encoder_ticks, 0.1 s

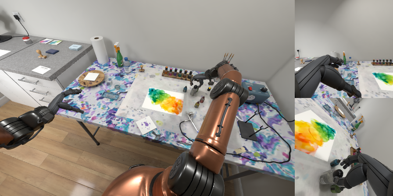R joints 60 54 8 40 21 64 -87, 441 -646 94, 0 0 -100, 95 33 0, 34, tips 13 17 104, 20 64 105, 5 63 105, -8 34 55. L joints -18 19 -26 124 102 49 -99, 480 55 284, 7 -79 -60, -92 18 -35, 81, tips 13 10 103, 18 -89 104, 3 -89 105, -11 -90 102. Torso joints 51. Camera 49 -38 678, 58 -32 -75, -48 -88 0
2730,2658,2141,2502,2288,2772,1054,34,13,17,104,20,64,105,5,63,105,-8,34,55,1841,2265,1747,3457,3210,2610,926,81,13,10,103,18,-89,104,3,-89,105,-11,-90,102,51

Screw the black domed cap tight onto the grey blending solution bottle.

2729,2659,2139,2502,2287,2771,1055,35,13,15,104,20,63,105,5,63,105,-9,34,56,1842,2265,1747,3457,3210,2610,926,81,13,10,103,18,-89,104,3,-89,105,-11,-90,102,51
